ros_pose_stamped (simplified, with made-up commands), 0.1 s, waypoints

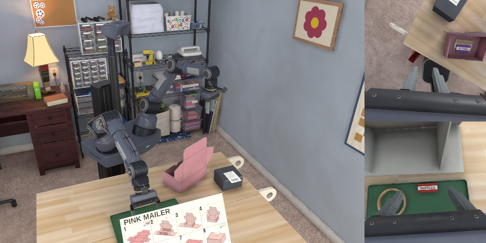R 717 -427 109, 44 -20 -87, -41 -91 0, 97. L 532 232 347, 0 0 -100, 0 -100 0, 30. Base. Camera 1508 -1100 1120, -59 66 -46, 74 67 1
right_pose: {position: {x: 0.7174, y: -0.4273, z: 0.1093}, orientation: {x: 0.947, y: -0.202, z: 0.246, w: 0.052}}
right_gripper: {position: 0.0974}
left_pose: {position: {x: 0.5320, y: 0.2318, z: 0.3471}, orientation: {x: -1.000, y: 0.002, z: -0.002, w: 0.001}}
left_gripper: {position: 0.0301}
base: {forward: 0.0000, left: 0.0000, turn_left: 0.000}

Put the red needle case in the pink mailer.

right_pose: {position: {x: 0.7295, y: -0.4384, z: 0.0755}, orientation: {x: 0.943, y: -0.213, z: 0.251, w: 0.055}}
left_pose: {position: {x: 0.5319, y: 0.2318, z: 0.3471}, orientation: {x: -1.000, y: 0.005, z: 0.000, w: 0.001}}
base: {forward: 0.0000, left: -0.0004, turn_left: 0.001}
